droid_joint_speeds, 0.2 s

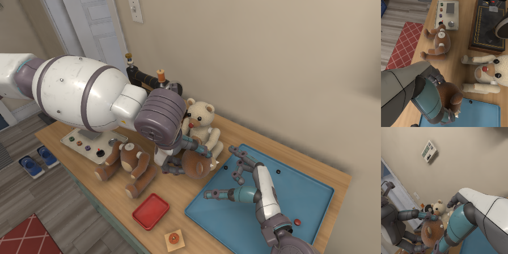R joints 129 50 -107 122 141 18 14, 689 79 180, -6 96 -27, 96 13 25, 86, tips 22 -14 152, 22 130 153, 8 55 93. L joints -22 130 67 123 -85 83 23, 677 174 166, 56 -36 -75, 42 -66 63, 77, tips 21 -8 153, 30 -106 155, 6 -106 154. Torso joints 270. Base. Camera 385 -106 678, 53 50 -69, 65 -76 -6

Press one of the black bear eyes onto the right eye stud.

[0.21, -0.02, -0.12, -0.08, 0.04, -0.24, -0.09, 0.37, -0.001, 0.036, 0.006, 0.000, -0.054, 0.007, 0.000, 0.000, 0.000, -0.01, -0.04, 0.01, 0.02, -0.01, -0.05, 0.00, 0.47, 0.000, 0.000, 0.000, 0.000, 0.000, 0.000, 0.000, 0.000, 0.000, 0.000, 0.000, 0.000, 0.00]
